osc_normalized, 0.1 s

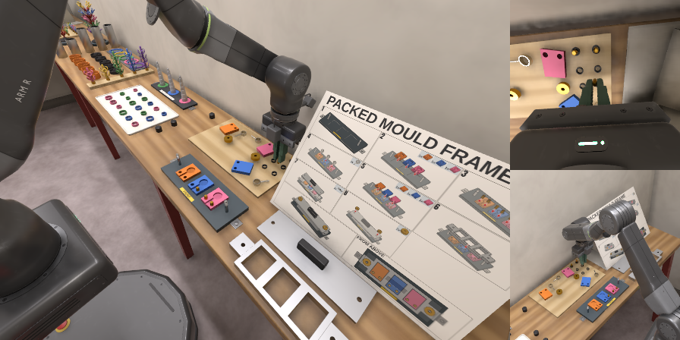R 628 -226 57, 0 0 -100, -15 -99 0, 8. Camera 193 -479 482, 57 44 -69, 63 -78 2

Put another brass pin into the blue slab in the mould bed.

[-0.122, 0.080, 0.018, 0.000, 0.000, 0.000, 1.00]
